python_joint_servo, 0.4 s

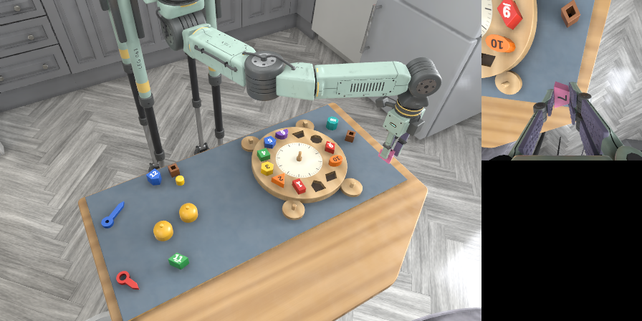R joints -6 94 -87 54 -88 94 -128, 790 366 90, 0 0 -100, -15 99 0, 24. Torso joints 579. Base. Camera 1205 -324 838, -58 31 -75, 47 88 0
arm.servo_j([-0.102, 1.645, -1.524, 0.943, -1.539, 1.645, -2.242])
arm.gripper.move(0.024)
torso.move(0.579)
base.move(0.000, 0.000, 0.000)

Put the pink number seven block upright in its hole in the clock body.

arm.servo_j([0.174, 1.664, -1.459, 1.481, -1.488, 1.691, -1.286])
arm.gripper.move(0.014)
torso.move(0.577)
